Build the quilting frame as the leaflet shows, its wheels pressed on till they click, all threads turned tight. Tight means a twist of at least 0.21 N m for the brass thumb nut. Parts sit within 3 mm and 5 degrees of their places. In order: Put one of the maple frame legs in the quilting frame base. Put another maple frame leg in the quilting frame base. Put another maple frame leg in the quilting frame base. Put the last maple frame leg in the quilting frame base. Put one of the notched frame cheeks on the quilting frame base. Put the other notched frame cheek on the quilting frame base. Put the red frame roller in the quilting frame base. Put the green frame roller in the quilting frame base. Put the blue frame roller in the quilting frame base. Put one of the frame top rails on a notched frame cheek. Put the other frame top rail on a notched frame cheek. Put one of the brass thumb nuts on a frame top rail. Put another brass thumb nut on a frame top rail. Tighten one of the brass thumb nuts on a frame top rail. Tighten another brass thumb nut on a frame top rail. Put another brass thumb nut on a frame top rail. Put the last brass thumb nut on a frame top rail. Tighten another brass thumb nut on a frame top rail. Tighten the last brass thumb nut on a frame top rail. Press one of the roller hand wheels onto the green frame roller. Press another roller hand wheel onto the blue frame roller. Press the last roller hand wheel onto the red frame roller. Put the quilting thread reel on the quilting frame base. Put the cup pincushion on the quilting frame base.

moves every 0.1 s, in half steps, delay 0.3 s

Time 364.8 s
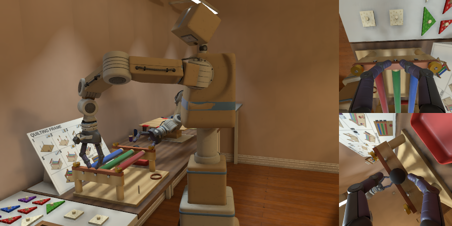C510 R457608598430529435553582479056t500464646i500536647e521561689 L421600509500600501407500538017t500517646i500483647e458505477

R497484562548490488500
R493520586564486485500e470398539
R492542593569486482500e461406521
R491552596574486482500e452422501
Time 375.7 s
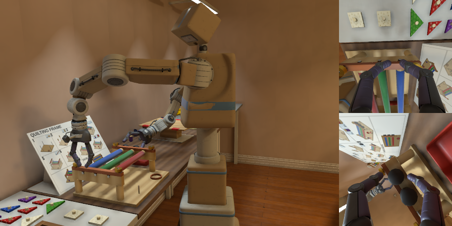C510 R442611603430529435554582478055t500464646i500536646e514557688 L409600513500600500407500537018t500517646i500483647e454508490

R502426499 L503464501
R502410499503500496500 L503464501
R502422495515508481500 L504476498
R503450492526518463500
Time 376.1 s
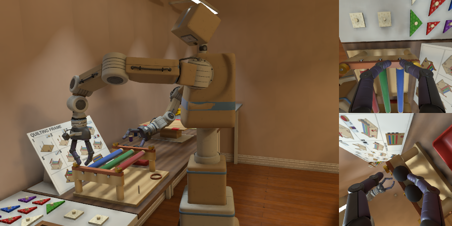C510 R442605604430529435554582479055t500464646i500536646e514555690 L409597513500600500407500537018t500517646i500483647e455506490

R503478492531524454500e418416477
R502496495533524453500e399408447
R496502497531524449500
R494502501528526444500
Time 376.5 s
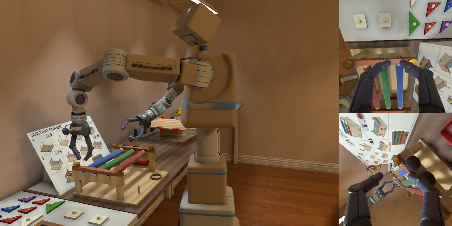C510 R442592603432549446566573483055t500464646i500536646e509544694 L409593513500600500407500537018t500517646i500483647e455503489

R495504503529528440500
R496504502529530435500
R497506499530532432500
R503508496527530436500e460448366
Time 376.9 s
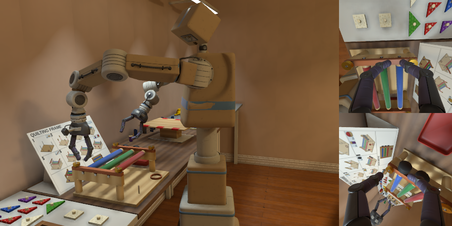C510 R442594603447579468585550483055t500464646i500536646e489526681 L409593513500600500407500537018t500517646i500483647e455503489

R505506496522526445500e476450372
R502502499518520458500e488464388 L505496502
R500500500511514472500
hold
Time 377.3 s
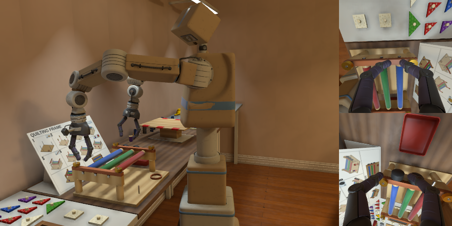C510 R442596603484598493594514470055t500464646i500536646e478514656 L409593513500600500407500537018t500517646i500483647e455503489

hold
hold
hold
hold
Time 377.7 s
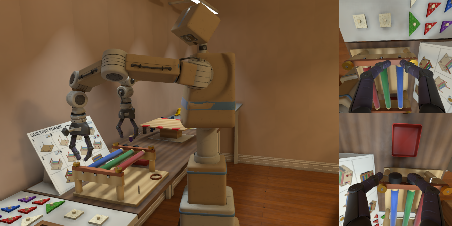C510 R442597603500600500593500463055t500464646i500536646e477509640 L409593513500600500407500537018t500517646i500483647e455503489

hold
R505498502
hold
hold
hold
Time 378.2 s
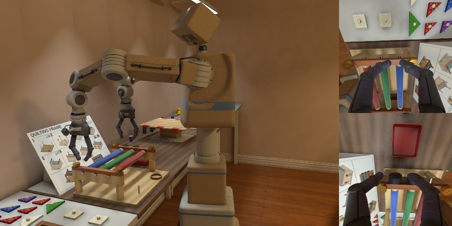C510 R442597603500600500593500463055t500464646i500536646e477509640 L409593513500600500407500537018t500517646i500483647e455503489

B499498501
B496489507
B492476516
B488462525
B485451532
B483445536
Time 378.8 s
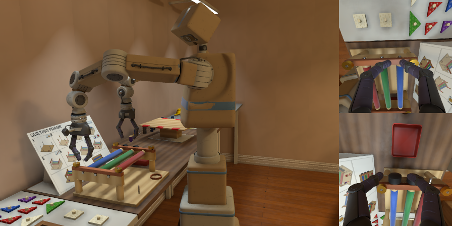C510 R442597603500600501593500464055t500464646i500536646e477509641 L410594513500600500407500537018t500517646i500483647e456503490

B482443538
B482442539
B484448535
B486456529
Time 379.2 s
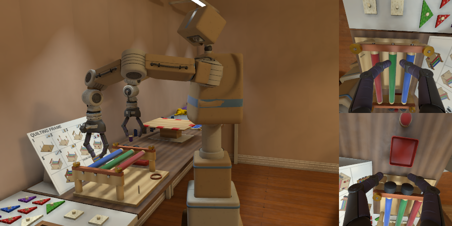C510 R449597613500600500596500472055t500464646i500536646e480509653 L425593521500600500404500529018t500517646i500483647e472503501

B489466522
B493479514
B497491506
B495490507
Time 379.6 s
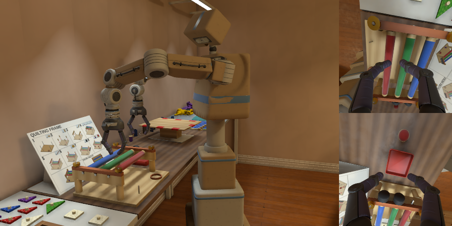C510 R455597624500600500598500482055t500464646i500536646e482509666 L441593529500600500402500519018t500517646i500483647e490503514

B488481514
B481469523
B477459530
B473452535
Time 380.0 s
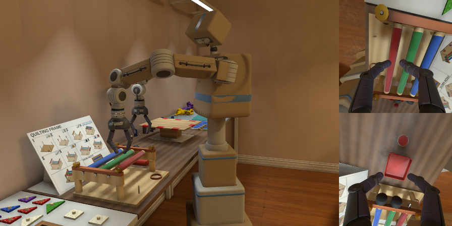C510 R457597626500600500599500485055t500464646i500536646e483509670 L445594531500600500401500515018t500517646i500483647e495503519

B471449537
B471449537
B473452535
B476457531
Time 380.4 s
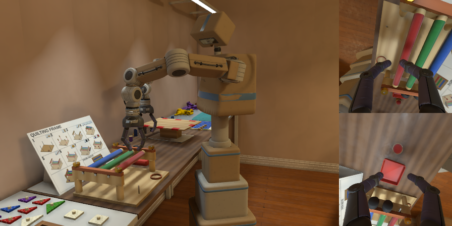C510 R465597635499600500600501493055t500464646i500536646e487509681 L461593540500600500400500508018t500517646i500483647e512503530

B481467524
B488479516
B493489508
B494492506
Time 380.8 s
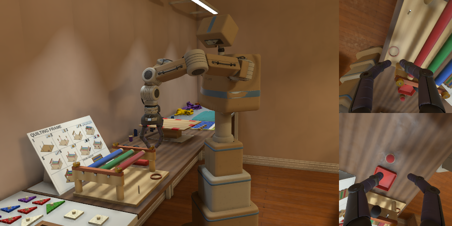C510 R474597646500600500600500503055t500464646i500536646e491509693 L480593550500600500400500497018t500517646i500483647e531503546

B487486512
R507496505500500500500 B477476521
B468467529
B463460534
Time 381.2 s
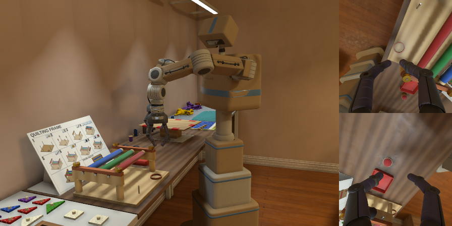C510 R476597649500600500600500506055t500464646i500536646e492509697 L485594554500600500400500494018t500517646i500483647e536503552

B460456538
B459455538
B461458536
B465462533
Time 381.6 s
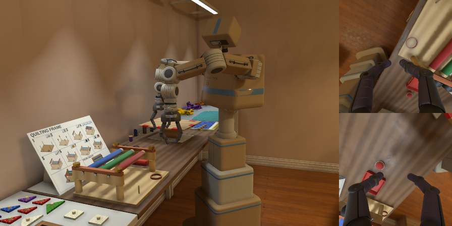C510 R486597657500600500599500514055t500464646i500536646e497509707 L502593563500600500401500486018t500517646i500483647e554503564

B473471525
R500498500 B481479517
B491491508
hold
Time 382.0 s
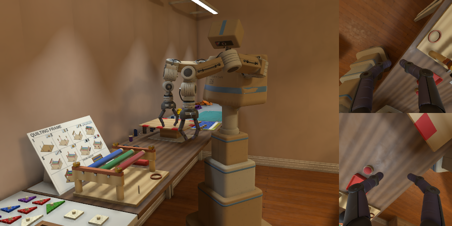C510 R497597669500600500597500524055t500464646i500536646e504509718 L524593577500600500403500476018t500517646i500483647e574503583

hold
hold
hold
hold
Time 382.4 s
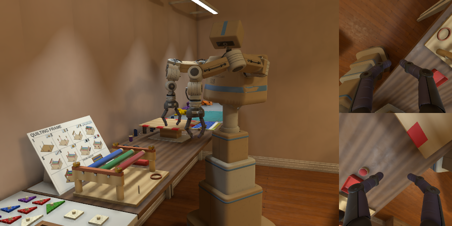C510 R500597672500600500596500527055t500464646i500536646e506509722 L530593581500600500404500473018t500517646i500483647e580504590

hold
hold
hold
R497498517 L502496504
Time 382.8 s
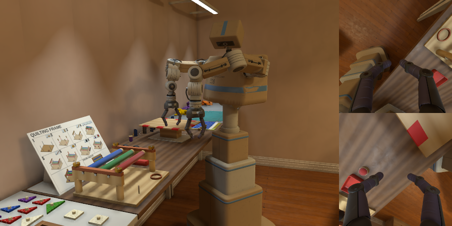C510 R501597672500600500596500527055t500464646i500536646e506509722 L530593581500600500404500473018t500517646i500483647e580503589

R491498537503502501500e487486520
R484500563507506501500e478474533
R477500586509508500500e474474543
R470502608512510501500e465482561
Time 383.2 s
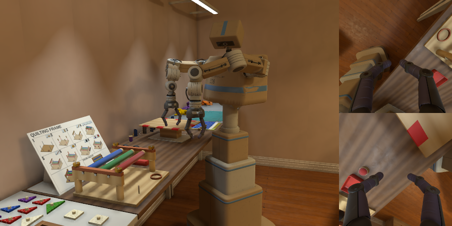C510 R500597673500600500596500527055t500464646i500536646e505509723 L530593581500600500404500473018t500517646i500483647e580503590

R465506626513510500500e468482567
R463504631516512501500
R464504633516512501500
R462504634516512501500
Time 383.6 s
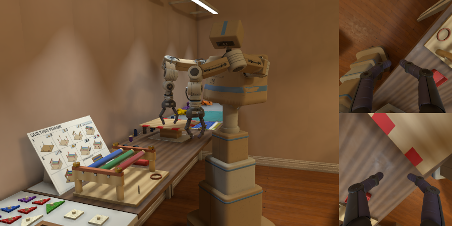C510 R495598689499600506597500522055t500464646i500536646e499504733 L530593581500600500404500473018t500517646i500483647e580503590

R462504634515512499500
R463504631516512501500
R463504631516510501500e492498566
R464504628516510501500e497496562
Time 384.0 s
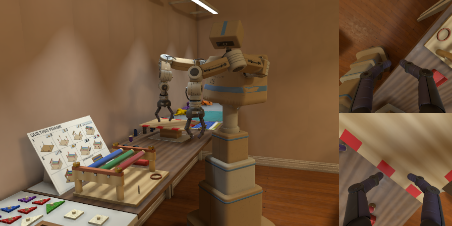C510 R487599716499599517599498514055t500464646i500536646e493502750 L530593581500600500404500473018t500517646i500483647e580503590

R463504631516512501500e499498563
R463504631516512501500
R462504632516512501500
R463504631514510502500
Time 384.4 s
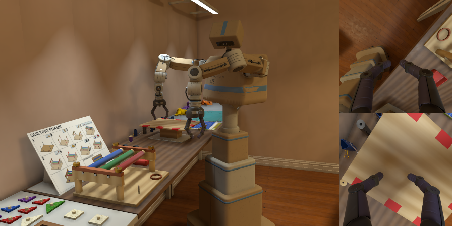C510 R479600744501596527600498506055t500464646i500536646e491501766 L529593581500600500404500473018t500517646i500483647e580503590

R464504628515510504500
R464506628517512503500
R465512626517512503500
R465536617514510502500e499552516
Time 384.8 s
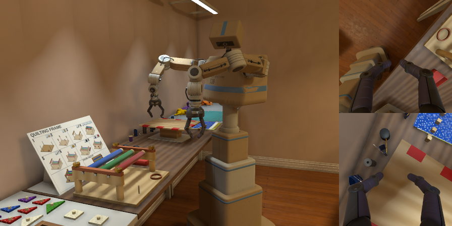C510 R471602771503593537600498497055t500464646i500536646e491503780 L529593581500600500404500473018t500517646i500483647e580503590

R472562598512506501500e497578504 Le494504505
R483586566509504500500e498596486
R491596531e499602470 L504498500
R499582507e503584470
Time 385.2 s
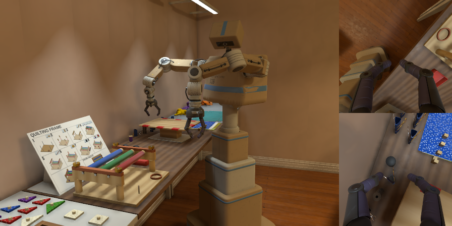C510 R463606798506589546599499488055t500464646i500536646e492509787 L529593581500600500404500473018t500517646i500483647e580503590

R504556500e504558476
R505526496e501534484
R503508496
R504498498
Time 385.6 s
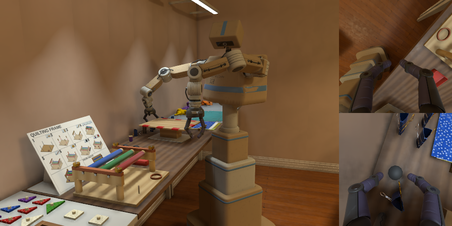C510 R460624808508587549599499486055t500464646i500536646e493527784 L529593581500600500404500473018t500517646i500483647e580503589

hold
hold
hold
hold
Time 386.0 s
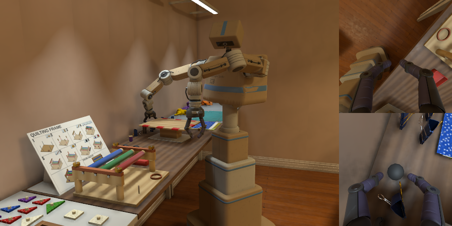C510 R460628807507587549599500487055t500464646i500536646e493531783 L529593581500600500404500473018t500517646i500483647e580503589

R505496497
R505494496
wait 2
R504496500
hold
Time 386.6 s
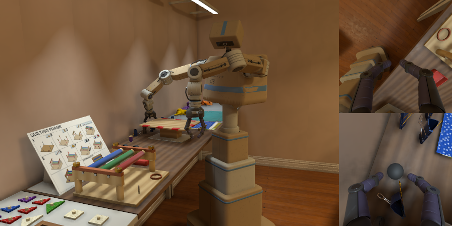C510 R460628807507587549599500487055t500464646i500536646e493531783 L529593581500600500404500473018t500517646i500483647e580503589

R504502505500502500500
R505514511
R506524517
R505524515501500502500
R506518513
hold
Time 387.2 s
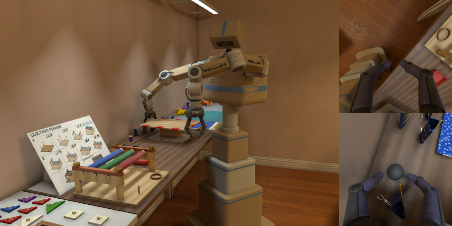C510 R460630808508587549599499486055t500464646i500536646e493532782 L529593581500600500404500473018t500517646i500483647e580503589

hold
hold
Rt500505500i500495500
hold
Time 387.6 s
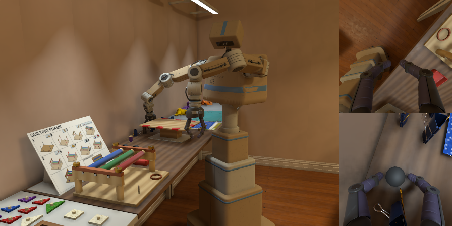C510 R460634810507587550599500486055t500464646i500536646e494536782 L529593581500600500404500473018t500517646i500483647e580503589

Rt500505500
Rt500505500i500496500
Rt500505500i500496500
Rt500505500i500496500
Rt500506498i500491498
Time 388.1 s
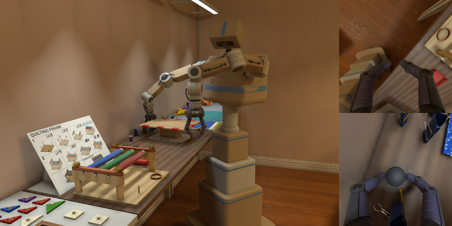C510 R460634810507587549599500486046t500469646i500531646e494536782 L529593581500600500404500473018t500517646i500483647e580503589

Rt500524491i500465486
R504496500t500539480i500446467
Rt500543475i500441458
Rt500543475
Ri500441458
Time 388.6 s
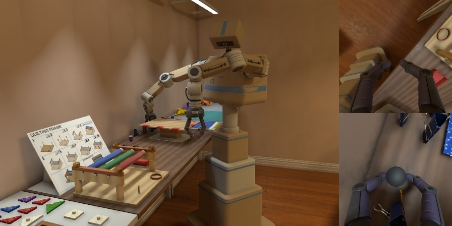C510 R460634810507587549599500486039t500473646i500529646e494536782 L529593581500600500404500473018t500517646i500483647e580503589

hold
Rt500541476
hold
R504486500
R504466500
R505438497
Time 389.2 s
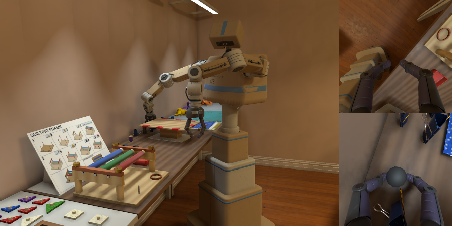C510 R460634810507587549599500486036t500476644i500528646e494536782 L529593581500600500404500473018t500517646i500483647e580503589

R508412494
R513394480497502499500
R523392456493502499500
R535400430489500501500e502424523
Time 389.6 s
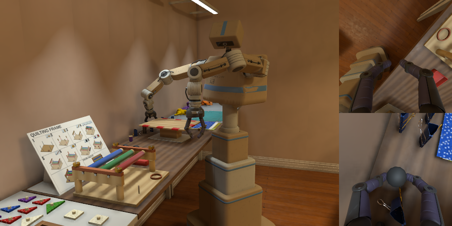C510 R461626810507587549599500486036t500476644i500528646e494530786 L529593581500600500404500473018t500517646i500483647e580503589

R546424411487500502500e501434502 Le494502505
R552448397485502501500e497444484
R553470390482502500500e492456470
R557484384482502500500e490466461
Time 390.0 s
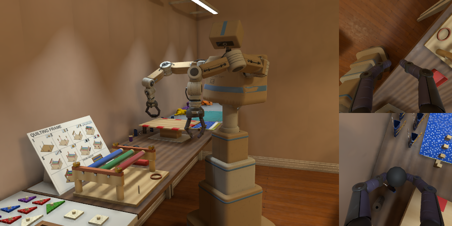C510 R465606799505590544599501486036t500476644i500528646e495514795 L530593581500600500404500473018t500517646i500483647e580503590

R559490383482502500500e488482457
R561494382480500501500e489492459
R559494383480500501500e488498457
R560492380480500501500e487498451
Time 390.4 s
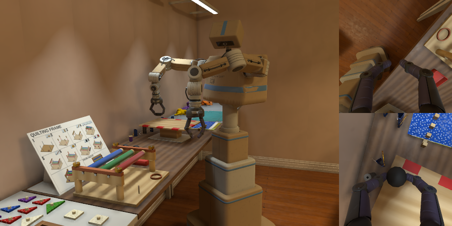C510 R476600776504594533599501486036t500476644i500528646e494504792 L529593581500600500404500473018t500517646i500483647e580503590

R559492378480502501500e487498446
R556494382480502501500e490500438
R559494383480500501500e492502433
R557492388480500501500e495502434
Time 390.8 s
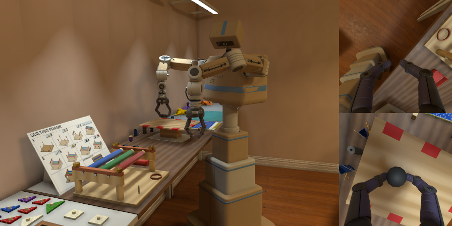C510 R487599752502598521599501486036t500476644i500528646e492503783 L530593581500600500404500473018t500517646i500483647e580503590

R552492392481500502500
R545494409483500502500
R534496432487500500500
R522496458
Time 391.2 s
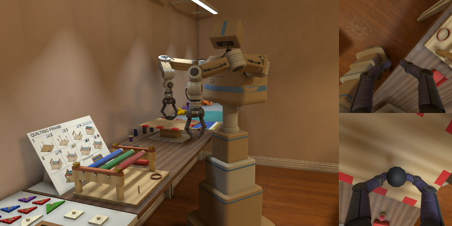C510 R498598728501600508599500485036t500476644i500528646e491503770 L530593581500600500404500473018t500517646i500483647e580503590

R511496481496500500500
hold
hold
hold
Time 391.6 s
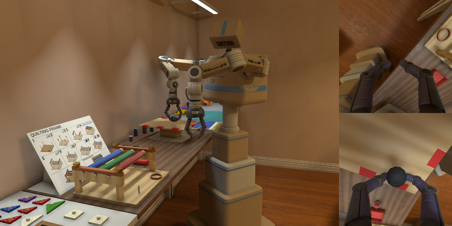C510 R504598715500600501599500485036t500476644i500528646e491504760 L530593581500600500404500473018t500517646i500483647e580503590

hold
hold
R500500504
Rt500541478i500441457
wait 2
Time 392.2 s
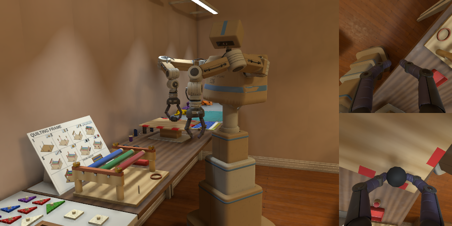C510 R504598714500600500599500485036t500476644i500528646e491504760 L530593581500600500404500473018t500517646i500483647e580503590

B501502498
B507509491
B516520480
R500498496 B526532469
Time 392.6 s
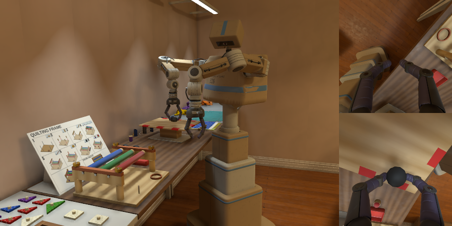C510 R504598715500600500599500485036t500475644i500528645e491504760 L530593581500600500404500473018t500517646i500483647e580503590

B533540462
B537544457
B536544457
B534541460
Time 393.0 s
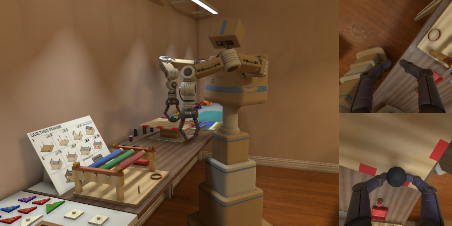C510 R502598710500600500598500479036t500475644i500528645e492504756 L519593574500600500402500479018t500517646i500483647e572503582

B529535466
B520524476
B510513487
B505508493
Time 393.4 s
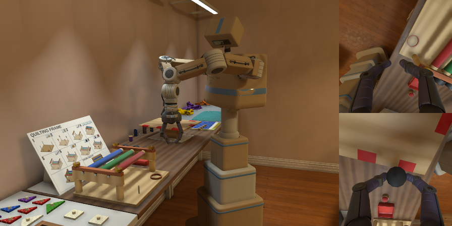C510 R498598698500600500595500468036t500475644i500528645e493504747 L498593562500600500400500491018t500517646i500483647e552503563

B508517486
B515530475
B521543464
B525549459
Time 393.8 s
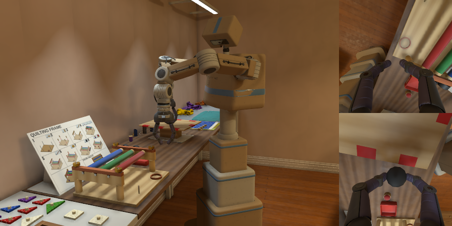C510 R497598696500600499593500464036t500475644i500528645e493504743 L491593560500600500400500495018t500517646i500483647e543503556

B527552456
B526550457
B522543463
B516533473
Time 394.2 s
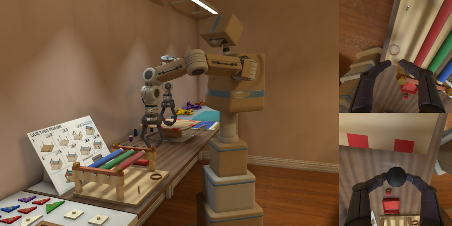C510 R495598684500600500589500454036t500475644i500528645e497504733 L476594549500600500400500506018t500517646i500483647e529503544

B510521483
B504510491
B503513490
B506527480
